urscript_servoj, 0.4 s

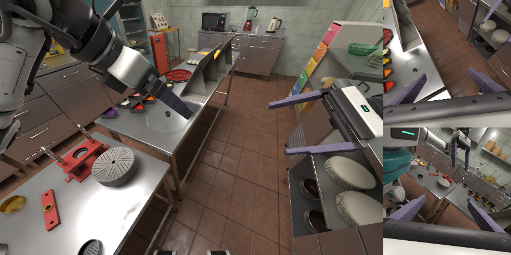R joints 17 56 11 105 -55 91 -73, 399 -242 305, 10 92 -37, 95 2 32, 128. L joints 81 34 -45 120 -98 99 33, 445 59 353, 41 -42 -81, -72 -70 0, 128. Torso joints 335. Base. Head 0 45. Camera 152 0 547, 71 0 -70, 0 -100 0
servoj([0.2946, 0.9770, 0.1837, 1.8393, -0.9554, 1.5812, -1.2818]) # right
rq_move(0) # right
servoj([1.4198, 0.5888, -0.7883, 2.0987, -1.7187, 1.7271, 0.5794]) # left
rq_move(1) # left
set_torso([0.335])
set_base([0.000, 0.000, 0.0000])
set_head([0.0013, 0.7817])

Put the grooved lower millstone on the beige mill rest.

servoj([0.2981, 0.9760, 0.1791, 1.8406, -0.9569, 1.5792, -1.2801]) # right
servoj([1.4196, 0.5901, -0.7873, 2.0991, -1.7173, 1.7278, 0.5785]) # left
set_base([0.000, 0.000, 0.2366])
